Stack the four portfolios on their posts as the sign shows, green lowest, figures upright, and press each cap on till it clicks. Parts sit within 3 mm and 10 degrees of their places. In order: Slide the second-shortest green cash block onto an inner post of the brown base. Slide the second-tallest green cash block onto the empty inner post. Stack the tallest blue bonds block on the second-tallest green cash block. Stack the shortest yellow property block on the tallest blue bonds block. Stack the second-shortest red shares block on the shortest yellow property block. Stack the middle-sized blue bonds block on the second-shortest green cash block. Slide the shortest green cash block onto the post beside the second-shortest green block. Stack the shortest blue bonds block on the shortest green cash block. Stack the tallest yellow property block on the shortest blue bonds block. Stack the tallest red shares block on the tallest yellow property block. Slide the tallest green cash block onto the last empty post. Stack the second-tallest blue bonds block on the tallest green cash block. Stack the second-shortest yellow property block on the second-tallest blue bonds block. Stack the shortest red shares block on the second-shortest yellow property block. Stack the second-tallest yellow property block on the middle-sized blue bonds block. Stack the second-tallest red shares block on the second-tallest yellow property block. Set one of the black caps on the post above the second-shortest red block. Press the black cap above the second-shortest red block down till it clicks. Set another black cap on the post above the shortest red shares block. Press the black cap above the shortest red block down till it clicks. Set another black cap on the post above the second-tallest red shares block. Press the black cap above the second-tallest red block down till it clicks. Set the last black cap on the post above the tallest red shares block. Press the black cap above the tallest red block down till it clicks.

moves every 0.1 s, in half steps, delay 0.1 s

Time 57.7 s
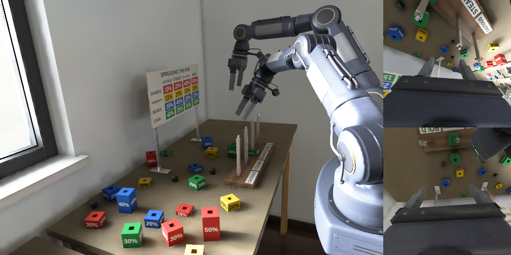C517 R546544548485599507457500410110e620484500 L542569509448585490520500402063e583506438

L417544437501470498500
L422544439501470498500
L423550437500470500500
L427554437501470498500
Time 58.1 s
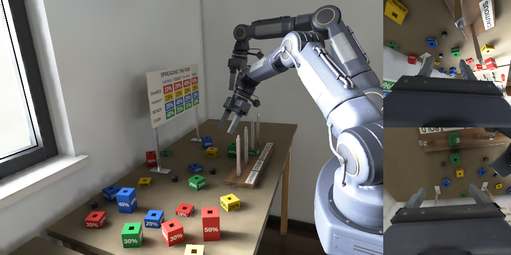C517 R546544548485599507457500410110e620484500 L525579496452585479541500409063e574504436

L430556436501470498500
L432560437501470498500
L438562442501472498500
L447560446503474499500
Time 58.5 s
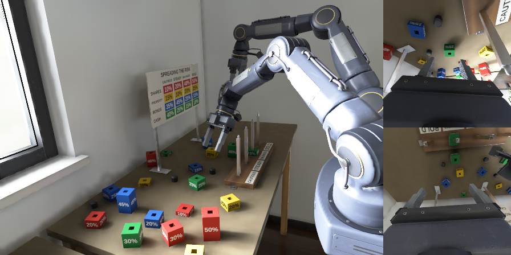C517 R546544548485599507457500410110e620484500 L510592482460586469560500420063e564506436

L459552454503478499500
L476530470500488500500
L489514484500494500500
hold
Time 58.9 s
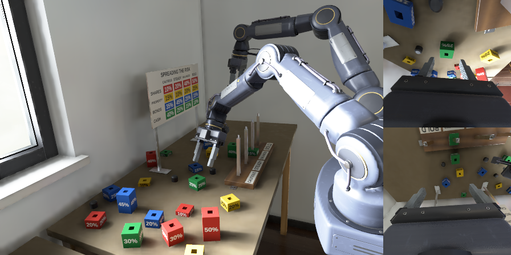C517 R545544548485599507457500410110e620483500 L502601474465586464570500429063e558511436

hold
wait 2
L496518494
L490540487
L486554483
